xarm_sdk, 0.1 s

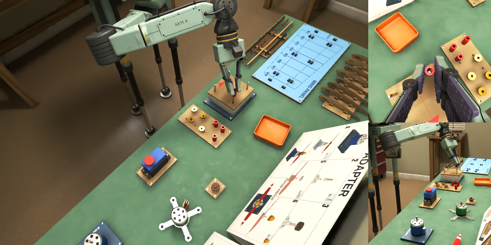R 713 30 989, 53 -17 -83, -31 -95 0, 14. Camera 1095 -364 1648, -47 24 -85, 56 83 -8
arm.set_servo_cartesian([712.9, 30.1, 989.0, 180.0, -33.8, -18.2])
arm.set_gripper_position(100)

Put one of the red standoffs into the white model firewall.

arm.set_servo_cartesian([713.6, 29.4, 982.0, 180.0, -33.8, -18.3])
arm.set_gripper_position(77)
